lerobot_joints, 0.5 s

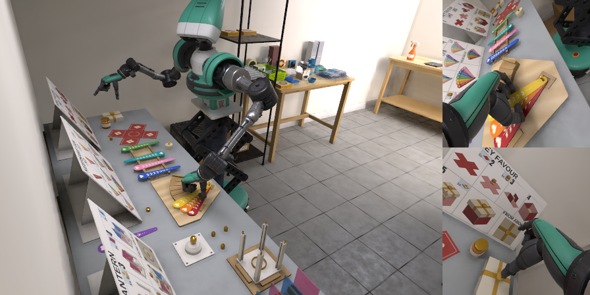R joints 14 47 -5 130 25 -73 32, 513 -269 161, 30 -3 -95, 95 0 30, 72, tips 15 -12 123, 15 106 124, 6 44 75, -10 40 67, -21 39 59. L joints 44 96 -71 79 145 -62 -112, 337 542 10, 3 4 -100, -35 93 3, 19, tips 16 -23 106, 17 -71 108, 6 -44 67, -10 -43 59, -22 -41 54. Torso joints 233. Base. Camera 717 1381 747, -43 -76 -49, -88 47 6
{"right_j1.pos": 14.3, "right_j2.pos": 47.0, "right_j3.pos": -4.8, "right_j4.pos": 130.5, "right_j5.pos": 25.3, "right_j6.pos": -73.1, "right_j7.pos": 32.0, "right_grip.pos": 75, "right_thumb_x.pos": 15.1, "right_thumb_y.pos": -12.3, "right_thumb_z.pos": 123.0, "right_index_x.pos": 15.4, "right_index_y.pos": 105.5, "right_index_z.pos": 123.8, "right_middle_x.pos": 5.9, "right_middle_y.pos": 43.9, "right_middle_z.pos": 74.7, "right_ring_x.pos": -10.1, "right_ring_y.pos": 39.9, "right_ring_z.pos": 66.6, "right_little_x.pos": -21.0, "right_little_y.pos": 39.1, "right_little_z.pos": 59.2, "left_j1.pos": 44.3, "left_j2.pos": 96.5, "left_j3.pos": -71.1, "left_j4.pos": 79.5, "left_j5.pos": 144.5, "left_j6.pos": -61.5, "left_j7.pos": -111.7, "left_grip.pos": 19, "left_thumb_x.pos": 15.9, "left_thumb_y.pos": -23.5, "left_thumb_z.pos": 106.2, "left_index_x.pos": 16.8, "left_index_y.pos": -70.5, "left_index_z.pos": 107.6, "left_middle_x.pos": 6.3, "left_middle_y.pos": -43.8, "left_middle_z.pos": 67.1, "left_ring_x.pos": -10.2, "left_ring_y.pos": -42.5, "left_ring_z.pos": 58.8, "left_little_x.pos": -21.9, "left_little_y.pos": -41.4, "left_little_z.pos": 53.9, "t1.pos": 232.5, "forward.pos": 0.0, "left.pos": 0.0, "turn_left.pos": 0.0}

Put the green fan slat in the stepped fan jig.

{"right_j1.pos": 14.3, "right_j2.pos": 47.0, "right_j3.pos": -4.7, "right_j4.pos": 130.5, "right_j5.pos": 25.3, "right_j6.pos": -73.1, "right_j7.pos": 32.0, "right_grip.pos": 75, "right_thumb_x.pos": 14.9, "right_thumb_y.pos": -11.9, "right_thumb_z.pos": 123.1, "right_index_x.pos": 15.7, "right_index_y.pos": 105.6, "right_index_z.pos": 124.2, "right_middle_x.pos": 5.8, "right_middle_y.pos": 43.0, "right_middle_z.pos": 75.2, "right_ring_x.pos": -10.3, "right_ring_y.pos": 40.3, "right_ring_z.pos": 66.5, "right_little_x.pos": -20.7, "right_little_y.pos": 39.1, "right_little_z.pos": 59.2, "left_j1.pos": 44.6, "left_j2.pos": 97.7, "left_j3.pos": -70.4, "left_j4.pos": 80.5, "left_j5.pos": 144.2, "left_j6.pos": -62.3, "left_j7.pos": -110.7, "left_grip.pos": 21, "left_thumb_x.pos": 16.8, "left_thumb_y.pos": -22.9, "left_thumb_z.pos": 106.2, "left_index_x.pos": 16.2, "left_index_y.pos": -71.0, "left_index_z.pos": 107.5, "left_middle_x.pos": 6.3, "left_middle_y.pos": -43.8, "left_middle_z.pos": 73.1, "left_ring_x.pos": -10.1, "left_ring_y.pos": -40.9, "left_ring_z.pos": 64.8, "left_little_x.pos": -21.4, "left_little_y.pos": -39.2, "left_little_z.pos": 59.5, "t1.pos": 232.5, "forward.pos": 0.0, "left.pos": 0.0, "turn_left.pos": 0.0}
